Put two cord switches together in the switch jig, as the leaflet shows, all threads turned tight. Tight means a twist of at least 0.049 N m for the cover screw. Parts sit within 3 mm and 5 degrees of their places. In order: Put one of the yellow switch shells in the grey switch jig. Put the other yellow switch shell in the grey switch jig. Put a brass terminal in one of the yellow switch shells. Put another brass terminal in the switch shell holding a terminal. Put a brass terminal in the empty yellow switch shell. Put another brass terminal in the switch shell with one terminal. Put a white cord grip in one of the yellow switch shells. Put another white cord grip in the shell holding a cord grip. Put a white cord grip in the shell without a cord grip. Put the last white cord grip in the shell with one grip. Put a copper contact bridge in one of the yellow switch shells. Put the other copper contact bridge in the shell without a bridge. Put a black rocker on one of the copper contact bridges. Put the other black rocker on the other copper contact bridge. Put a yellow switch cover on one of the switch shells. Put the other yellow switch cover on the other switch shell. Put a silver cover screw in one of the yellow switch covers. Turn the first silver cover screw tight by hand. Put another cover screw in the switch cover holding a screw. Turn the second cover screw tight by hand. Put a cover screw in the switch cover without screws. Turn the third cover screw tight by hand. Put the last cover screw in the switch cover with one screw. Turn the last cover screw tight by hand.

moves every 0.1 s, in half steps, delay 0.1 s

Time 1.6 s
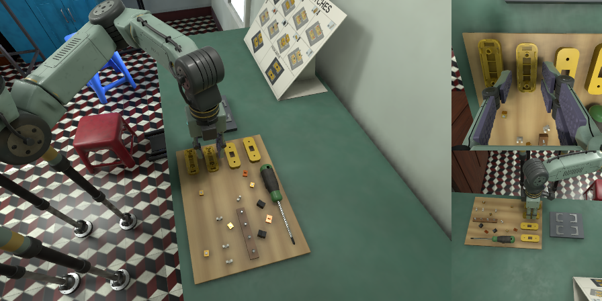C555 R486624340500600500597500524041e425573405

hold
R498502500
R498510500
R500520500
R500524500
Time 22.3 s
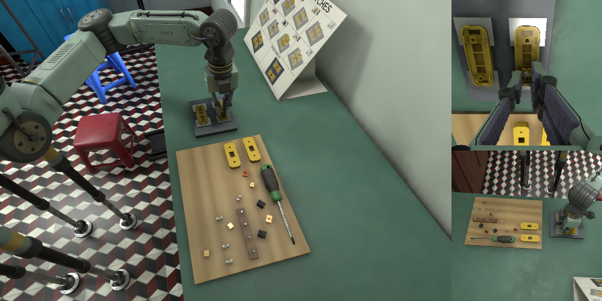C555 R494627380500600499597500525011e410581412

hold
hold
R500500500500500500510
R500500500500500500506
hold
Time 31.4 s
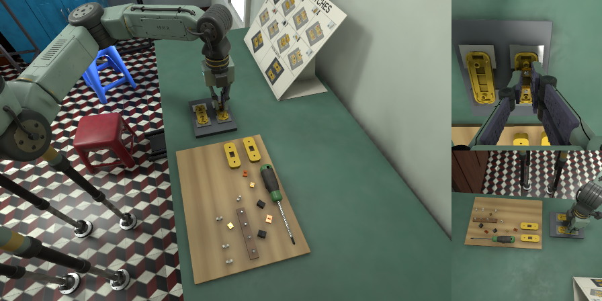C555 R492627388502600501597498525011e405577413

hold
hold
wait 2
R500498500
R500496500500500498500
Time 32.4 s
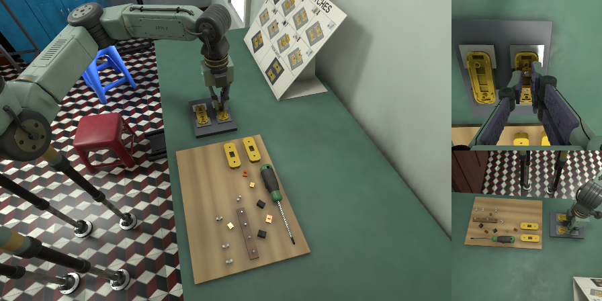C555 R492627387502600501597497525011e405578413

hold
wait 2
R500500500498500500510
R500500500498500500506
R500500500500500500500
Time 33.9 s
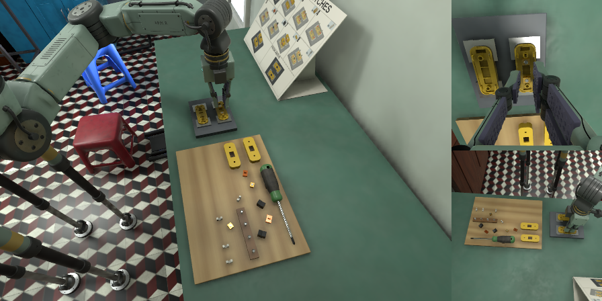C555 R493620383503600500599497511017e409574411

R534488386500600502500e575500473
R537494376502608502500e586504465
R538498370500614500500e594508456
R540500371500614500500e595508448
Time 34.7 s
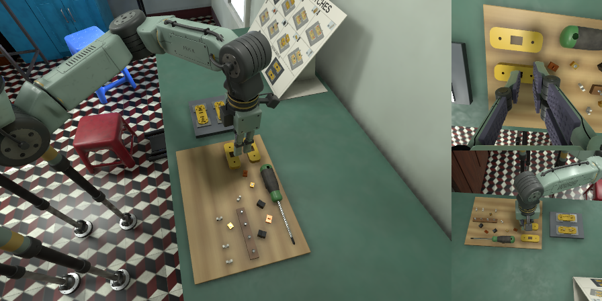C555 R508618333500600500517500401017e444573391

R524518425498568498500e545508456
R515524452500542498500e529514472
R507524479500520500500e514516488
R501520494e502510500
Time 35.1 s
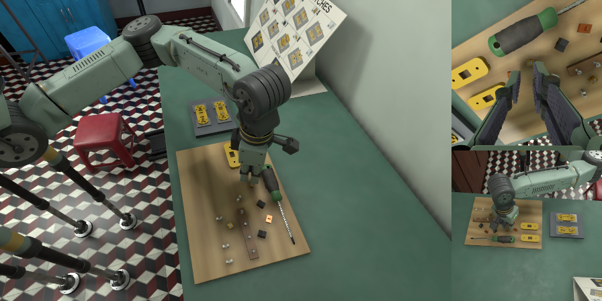C555 R512622319500600501474501404017e452575384

R500514502
R500510502
hold
hold
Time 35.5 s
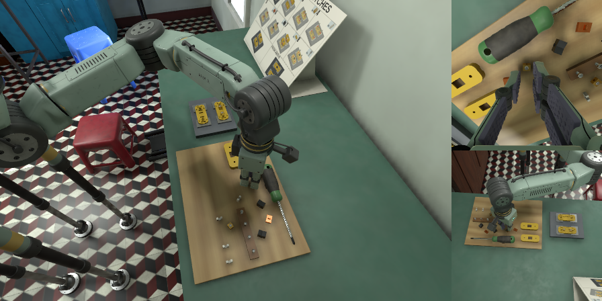C555 R512625319500600500473500404017e452576384

hold
R500512502
R498522502500502500500
R498524500
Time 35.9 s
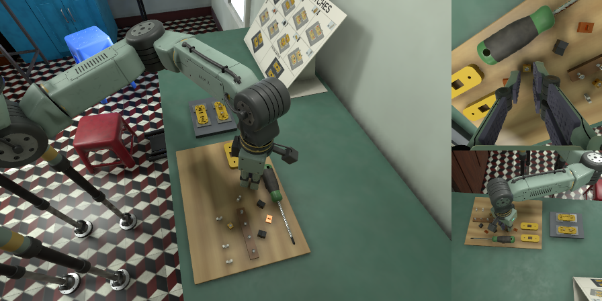C555 R512627319500600500472500404017e452577385

R500516500
R500512500
R500508500
R500504500
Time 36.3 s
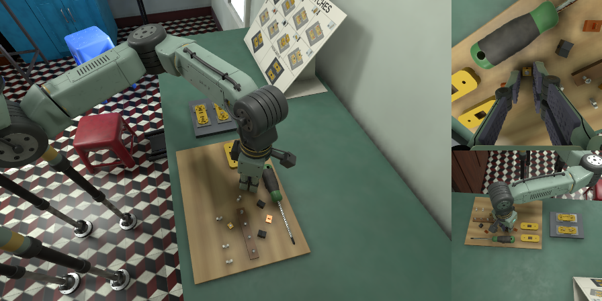C555 R512630319500600500472500404017e452579385

hold
R500500500500500500492
hold
hold
hold
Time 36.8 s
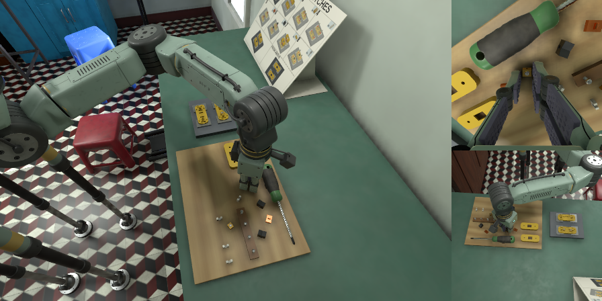C555 R512630319500600500472500404012e452579385

R500500500500500500496
hold
hold
hold
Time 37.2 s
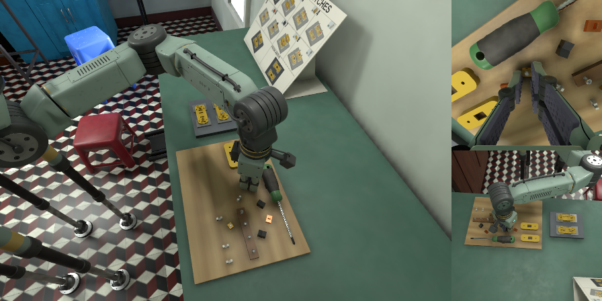C555 R512630319500600500472500404011e452579385

R500488500
R500476500
R500468500
R500468500e496478499
R500470500
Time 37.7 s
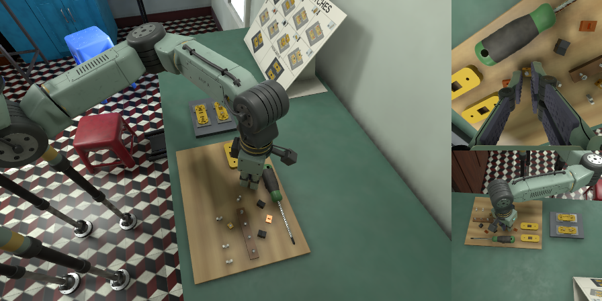C555 R512625319500600500472500404011e451576384

R500470502500498500500
R492472515500484500500
R481476533500466500500
R465482559500438500500e450484547
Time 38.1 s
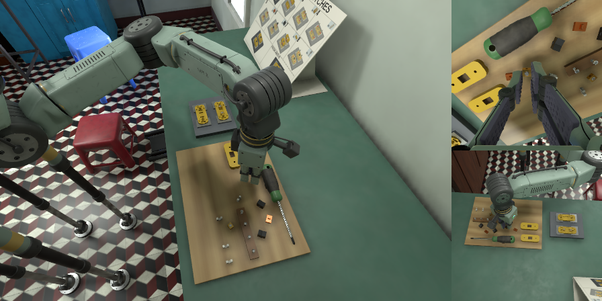C555 R511620321500600500479500402011e449573386

R451488582500416500500e430482562
R443492598500398500500e413482570
R437494606500390502500e403482568
R437498606500388502500e398484561
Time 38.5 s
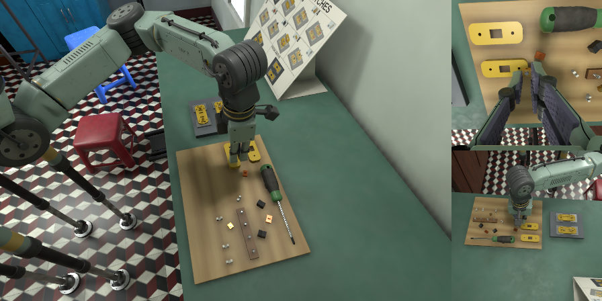C555 R501617338501600500539500408011e432570400

R437500606500388502500e393484554
R437504606500388502500e392482544
R437506606500388502500e391482536
R441512598500396502500e399486527
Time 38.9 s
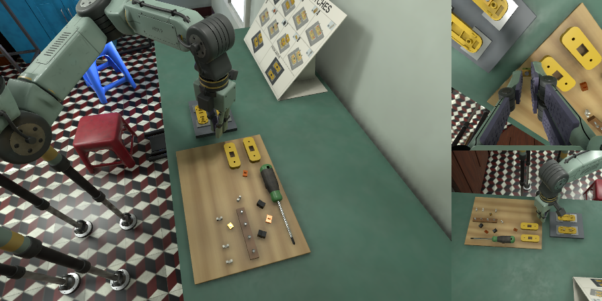C555 R488618359500600500593499463011e410566409

R448518587500408500500e410492519
R465528559500434500500e440500511
R478532537502460502500
R492524515502482502500
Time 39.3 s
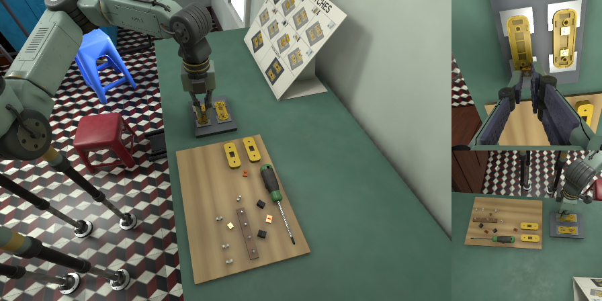C555 R479622375500600499598500520011e396566412

R497514506
hold
hold
hold
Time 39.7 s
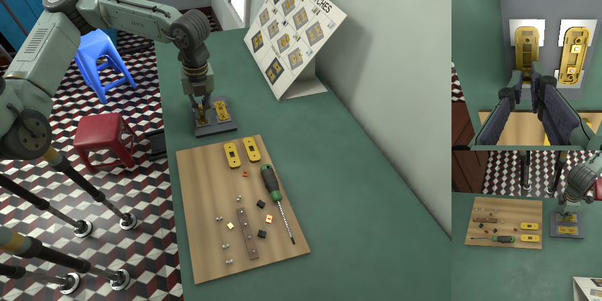C555 R478625376500600500597500524011e396567413

R500502500498500498500
R500506500
R500510500
R502508500
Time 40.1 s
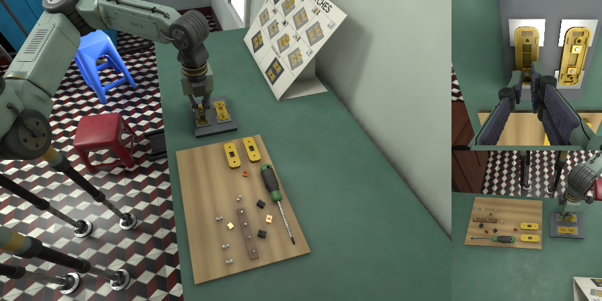C555 R478626376501600499597500524011e395568413

R500508500
R500506500
hold
hold
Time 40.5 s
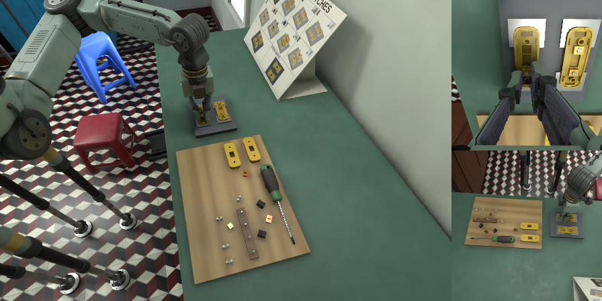C555 R478627376501600499597500524011e395568413

R500502500500500500510
R500502500500500498506
hold
hold
hold
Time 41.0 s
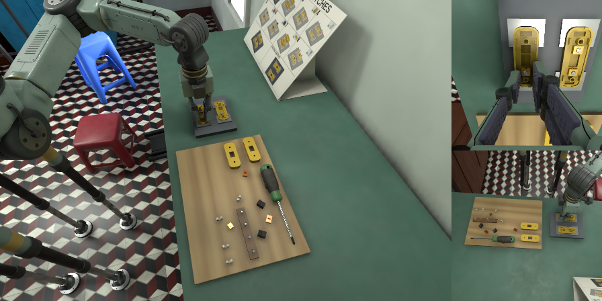C555 R478627376502600500597499524017e395568413

hold
R500490500
R501478496500498502500
R505470483500488500500
R510472461500476500500e522470489
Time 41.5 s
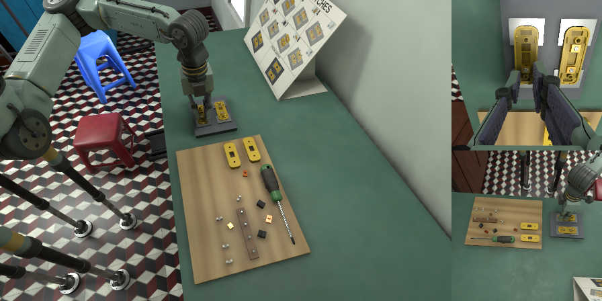C555 R478623375501600499596499527017e395567413

R517476430500454500500e543458480
R523484402500434502500e562458475
R529492379500420500500e587480471
R530496371500414500500e602504469
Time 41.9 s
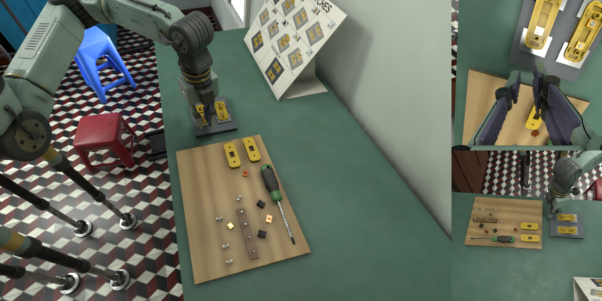C555 R483620357501600500577499563017e408560408

R531498363498408500500e610504458
R531500365498406500500e609500448
R533500365498406500500e609498438
R532500367498408500500e606506431
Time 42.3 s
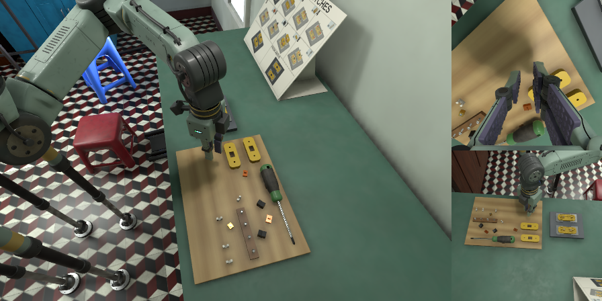C555 R489619329501600501524499597017e430560398

R533502365498408500500e603506421
R530504369498410500500e592498413
R529508377498416500500e584510416
R525512390498424500500e571514422
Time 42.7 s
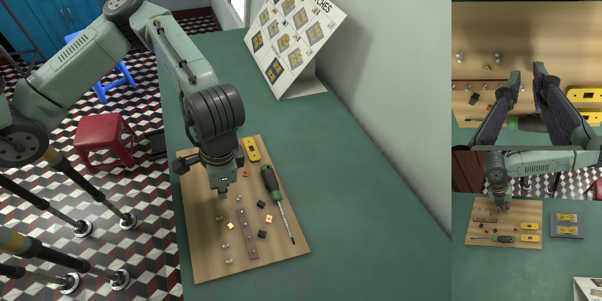C555 R496620302500600501463499593017e450560380

R518522424498446500500
R511524451498464498500
R505522481
R503512494500494500500
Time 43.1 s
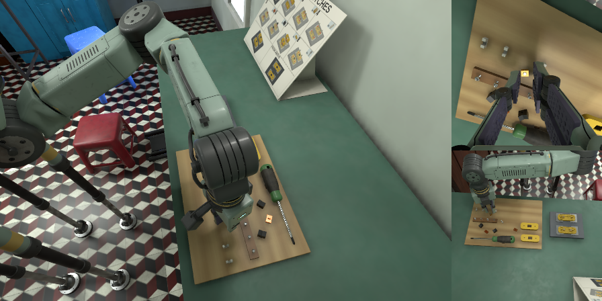C555 R498624291500600500438500579017e457563371

hold
hold
hold
R500512500
R500522500
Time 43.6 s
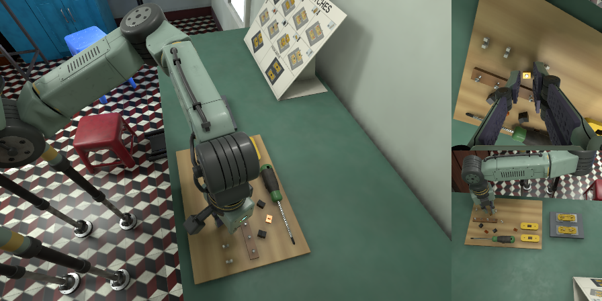C555 R498625291500600500438500578017e458563371

R500524502
R500516502
R500512500
R500508500
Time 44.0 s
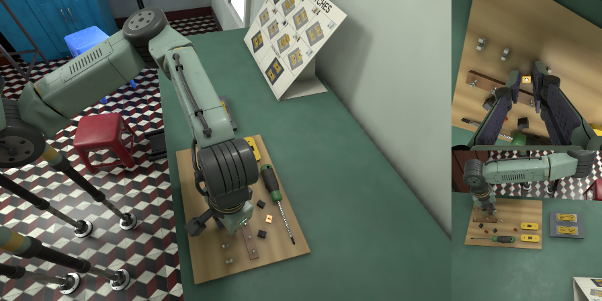C555 R498629291500600500438500578017e458565372

R500506500
hold
R500500500
R500498500500502500492
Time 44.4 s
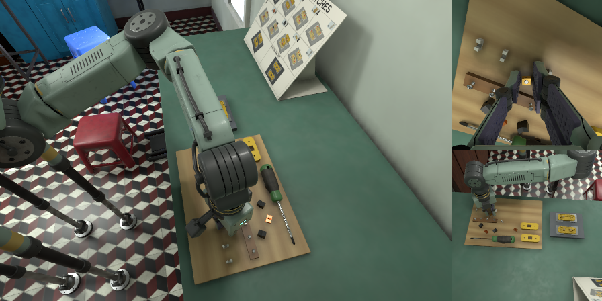C555 R498630291500600500438500578017e458566372

hold
R500500500
hold
R500500500500500500497
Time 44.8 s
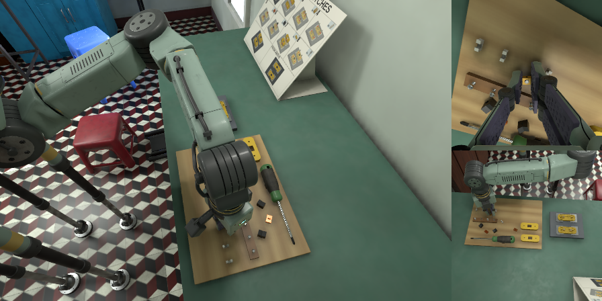C555 R498630291500600500439500579011e458566372

R500500500500500500497
R500500500500500500497
R500500500500500500497
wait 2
R500490500
R500476502
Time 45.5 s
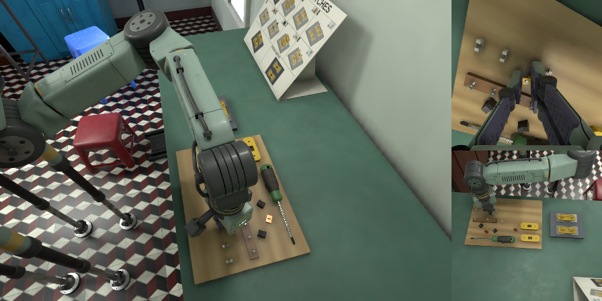C555 R498630291500600500439500579011e458565372

R498462510500506500500e487478508
R494454525500516500500
R487456559500534500500
R478464594500554500500
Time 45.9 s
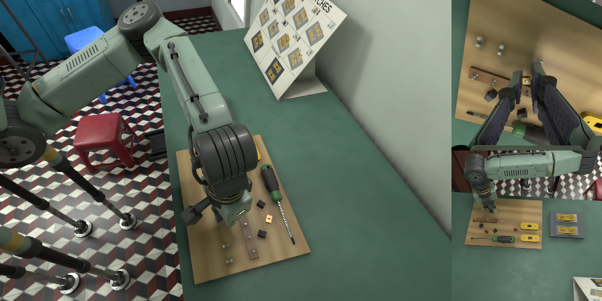C555 R497621297500600500448500586011e454562376

R472478617500568500500e429516592
R470488629500578500500e419524595
R469496635500580502500e413534590
R470500633502580502500e413540580
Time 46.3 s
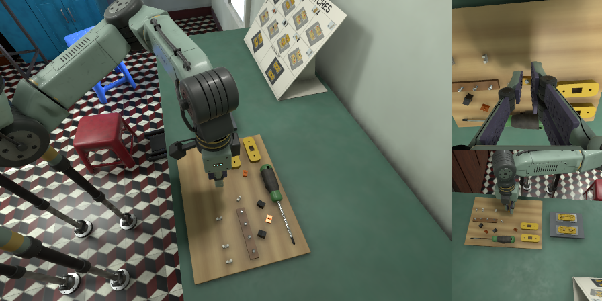C555 R491618322501600499497501600011e438567395

R468502633502580500500e408544573
R467502635502582500500e399524564
R468502633502580500500e395506551
R467500635502582502500e396506543
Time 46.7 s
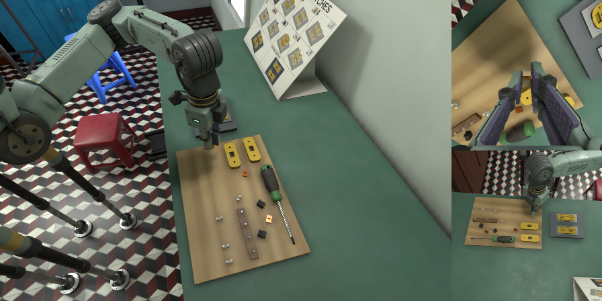C555 R485618349501600500551500586011e418572408

R467502635502580502500e398498533
R470504633502580500500e403508528
R472510619500574500500e416502518
R476518606500566500500e432498510
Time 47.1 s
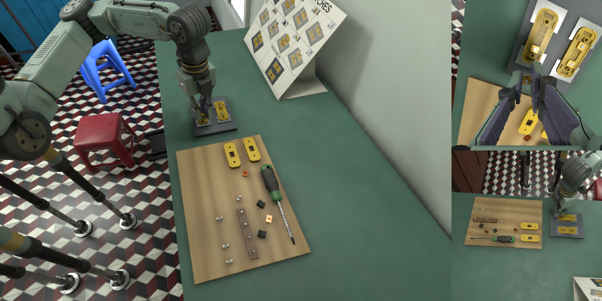C555 R478619375500600499588500547011e398574414

R482526578502548500500e450502507
R489528547502528500500e475514504
R497524520502514500500
R501514506
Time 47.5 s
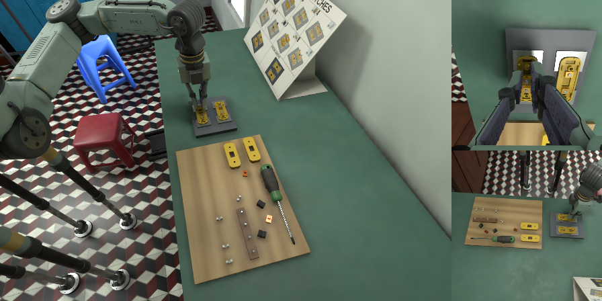C555 R475624387500600500597500524011e391576415

hold
hold
hold
R500502500
R498506500500500498500
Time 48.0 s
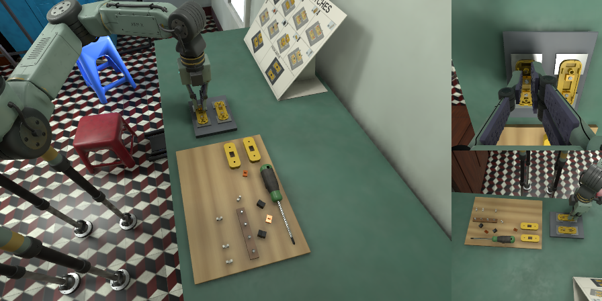C555 R475625387500600500597500524011e391576415

R498510500
R498510500
R500508500
R500506500
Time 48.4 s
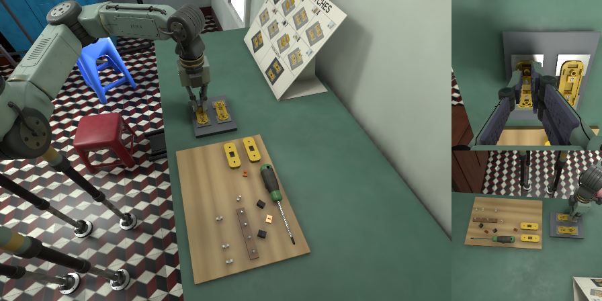C555 R475626387501600500597499524011e390577415

hold
hold
R500502500500500500506
hold
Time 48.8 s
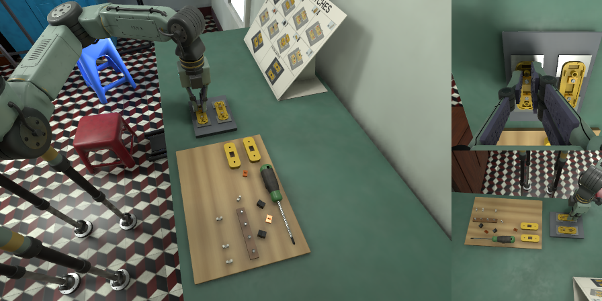C555 R475627387501600500597499524012e390578415

hold
hold
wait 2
R500490500
R501478496
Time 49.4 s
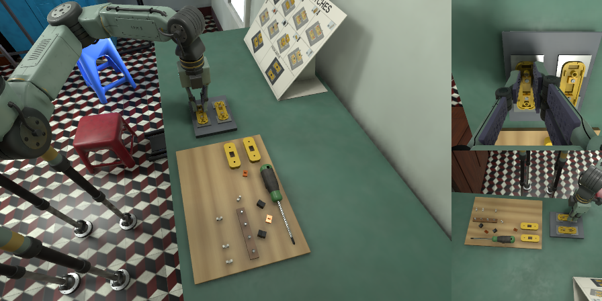C555 R475627387501600500597499524017e390577415

R505468479
R509470455500500500503e521476495
R517476418e546474491
R523484388e567474486
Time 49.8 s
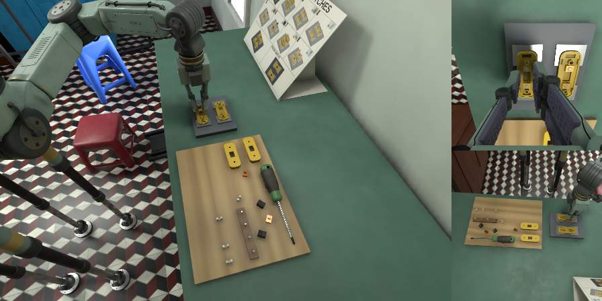C555 R476621381501600500597499524019e395573414

R526492366e586476479
R527498364e591478473
R525500364e599476462
R525500362e602478455
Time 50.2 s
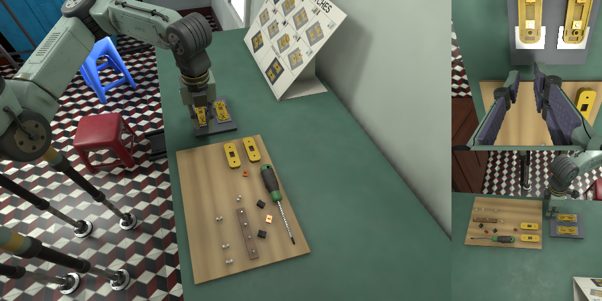C555 R482619354501600501597499524020e414568409

R526498358498498500500e608480444
R528500359e607482435
R527502362e602482427
R527502364e599486418
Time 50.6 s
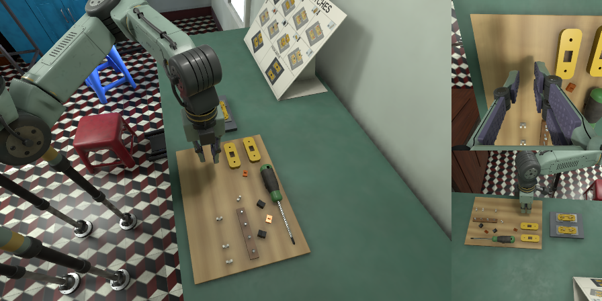C555 R487619325500600501597500525020e436564395

R526506370498500500500e590492416
R525512378e580494415
R518522410
R513526441
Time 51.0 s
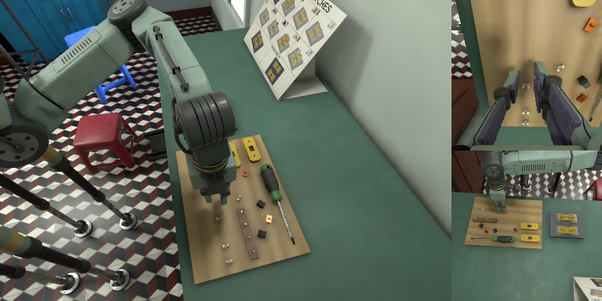C555 R492621300500600500597500525020e452562379

R506522475
R503512492
hold
hold
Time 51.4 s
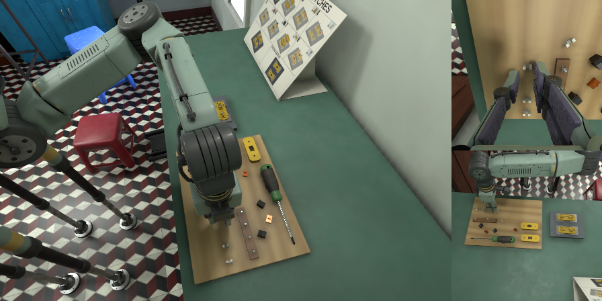C555 R493625294500600500597500525020e454564376

hold
R502510500500502500500
R502518500500506500500
R500520500
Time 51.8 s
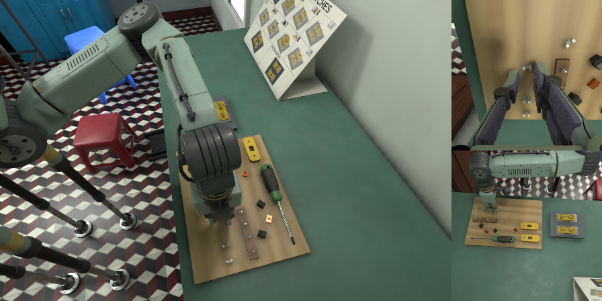C555 R493626295500600500597500524020e455565376

R500516500
R500512500
R500508500
R500504500
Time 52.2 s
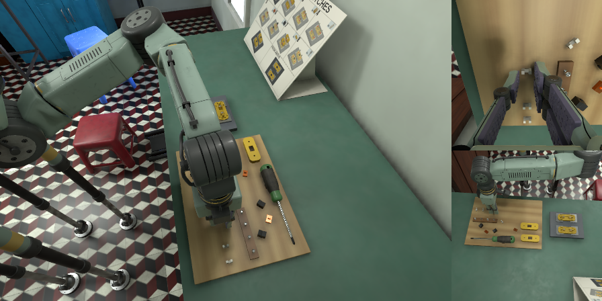C555 R493629295500600500597500522020e455567377

hold
R500500500500500500490
R500500500
hold
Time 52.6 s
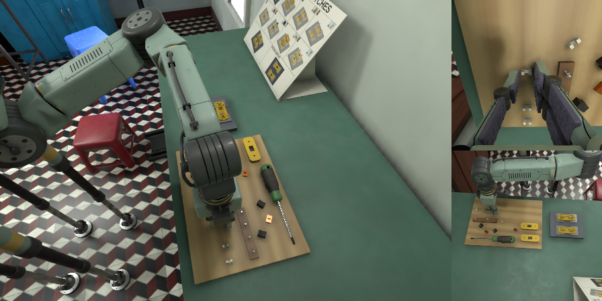C555 R493629295500600500597500522016e455567377

hold
R500500500500500500495
hold
hold
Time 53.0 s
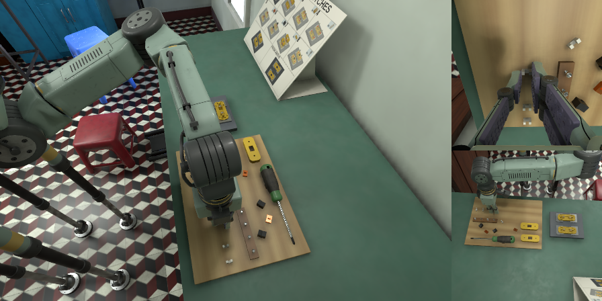C555 R493629295500600500597500522013e455567377

hold
R500488500
R500476502
R500462510e489478504
R500456524e482476513
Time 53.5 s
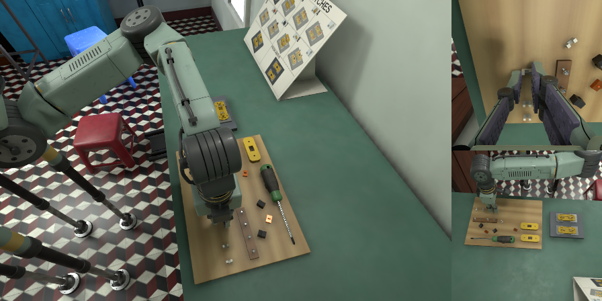C555 R493625295500600500597500522013e454565377

R501458559e464482537
R502464593e447492559
R504478618500498502500e435502571
R503488626e431508570
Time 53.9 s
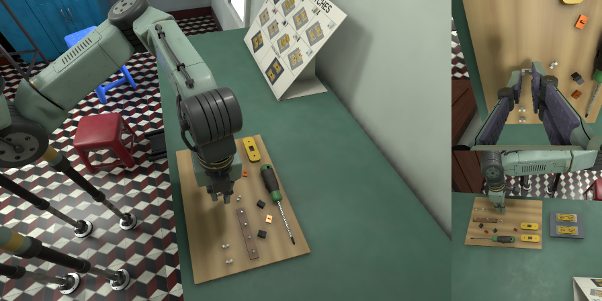C555 R494618312500600499597500523013e444563388

R503496630e427512568
R503500626e430516558
R505500628e429514552
R505500630e430514546
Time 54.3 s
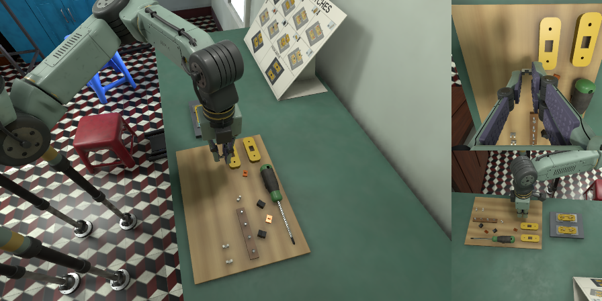C555 R494617338500600499597500523013e429566400

R503502626502498500500e435512539
R501504624e440516533
R504510622e447518528
R504516608e454518523
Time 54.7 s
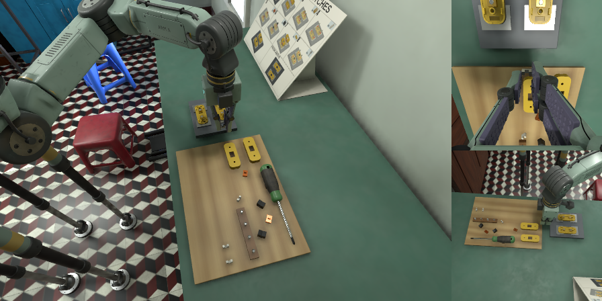C555 R495618364500600499597500524013e417569408

R502526579
R501530549
R501524518
R501512506
